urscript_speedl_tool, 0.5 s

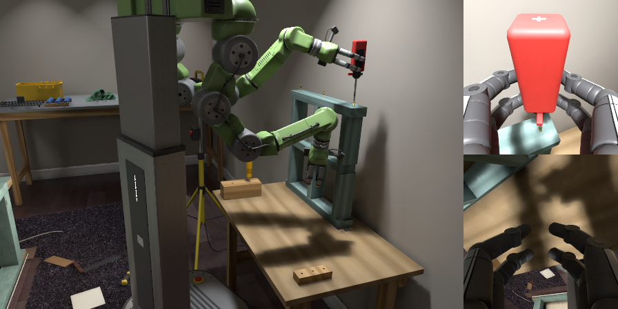R 312 516 1256, -5 98 20, -17 19 -97, 20, tips 19 -19 147, 18 18 147, -18 18 146, -18 -18 146. L 452 88 1324, 95 32 -3, -4 3 -100, 35, tips 19 24 146, 18 -27 146, -18 -26 146, -18 25 146. Base. Camera 743, 0 31 95, 100 -1 0

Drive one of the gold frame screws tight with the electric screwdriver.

speedl(in_tool([0.000, 0.000, 0.000, 0.00, 0.00, 0.00]), a=5) # right
rq_move(214) # right
set_thumb([0.000, 0.000, 0.000]) # right
set_index([0.000, 0.000, 0.000]) # right
set_middle([0.000, 0.000, 0.000]) # right
set_ring([0.000, 0.000, 0.000]) # right
speedl(in_tool([-0.006, 0.001, 0.002, 0.00, 0.00, 0.00]), a=5) # left
rq_move(214) # left
set_thumb([0.000, 0.000, 0.000]) # left
set_index([0.000, 0.000, 0.000]) # left
set_middle([0.000, 0.000, 0.000]) # left
set_ring([0.000, 0.000, 0.000]) # left
set_base([0.000, 0.000, 0.000])
